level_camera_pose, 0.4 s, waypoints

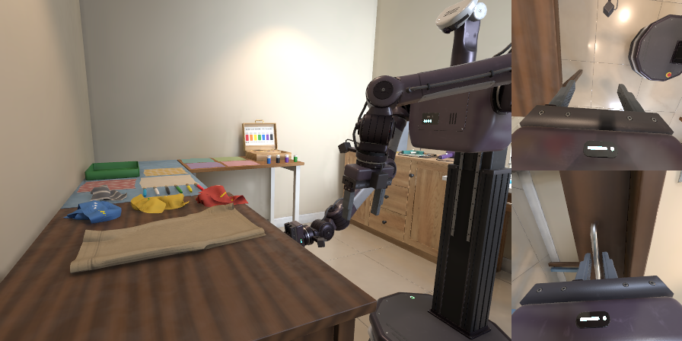R 46 410 882, -91 14 -38, -13 -99 -5, 20. L 263 223 680, -5 99 13, 92 0 39, 81. Base. Camera 451, 0 17 99, 100 0 0
R512603470409514462487401495020 L566556420495599513592500539081 B500500500

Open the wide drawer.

R511602471409514462487401495000
